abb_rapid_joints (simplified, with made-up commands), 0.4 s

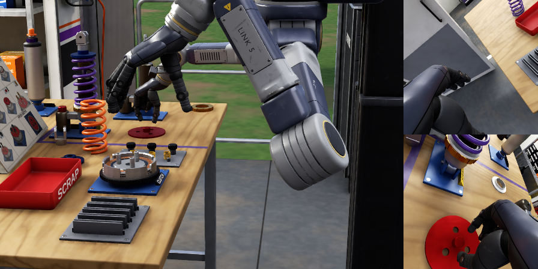R joints 77 59 -80 65 51 -49 11, 528 -544 50, 0 0 -100, 93 -37 0, 21, tips 15 21 125, 15 72 125, 6 44 74, -10 40 66, -21 39 60. L joints -85 -66 143 127 86 -111 15, 305 368 329, 0 0 -100, -100 0 0, 96, tips 15 12 123, 21 -106 124, 4 -106 125, -13 -107 122, -28 -104 102. Torso joints 565. Base. Camera 61 1433 603, 14 -95 -29, -99 -15 -1
T_ROB_R: MoveAbsJ [76.6,59.4,-79.6,65.1,51.5,-49.3,11.0], v10, fine, tool0;
T_ROB_R: g_MoveTo 21.4;
T_ROB_R: Set_thumb [15.1,21.3,124.6];
T_ROB_R: Set_index [15.1,71.9,125.5];
T_ROB_R: Set_middle [6.5,43.6,74.0];
T_ROB_R: Set_ring [-9.8,40.4,65.9];
T_ROB_R: Set_little [-21.4,39.4,59.7];
T_ROB_L: MoveAbsJ [-84.6,-66.4,143.0,126.7,85.8,-110.7,15.2], v10, fine, tool0;
T_ROB_L: g_MoveTo 96.0;
T_ROB_L: Set_thumb [15.0,12.0,123.1];
T_ROB_L: Set_index [21.1,-105.7,124.2];
T_ROB_L: Set_middle [4.0,-106.2,125.3];
T_ROB_L: Set_ring [-12.5,-106.9,121.5];
T_ROB_L: Set_little [-28.1,-104.4,102.2];
Set_torso [565.0];
Set_base [0.0,0.0,0.0];

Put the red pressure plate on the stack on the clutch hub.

T_ROB_R: MoveAbsJ [76.7,59.3,-79.7,65.5,51.2,-49.5,11.3], v10, fine, tool0;
T_ROB_R: g_MoveTo 21.6;
T_ROB_R: Set_thumb [14.8,21.2,124.8];
T_ROB_R: Set_index [15.0,72.1,125.5];
T_ROB_R: Set_middle [6.4,43.6,74.1];
T_ROB_R: Set_ring [-9.8,40.4,66.0];
T_ROB_R: Set_little [-21.2,39.4,59.8];
